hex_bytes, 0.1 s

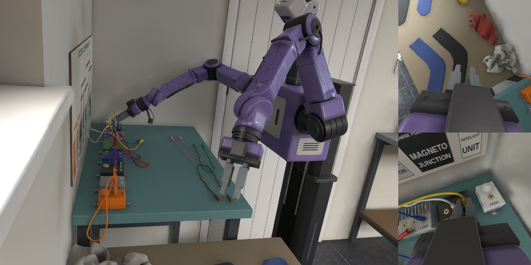R -340 463 1515, -80 59 -5, -6 0 100, 10. L 110 356 678, -20 84 -51, -93 1 38, 20. Base. Camera 1349, 3 31 95, 99 -11 0

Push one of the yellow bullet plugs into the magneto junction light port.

800800800800800800FF0800800800800800800C89800800800
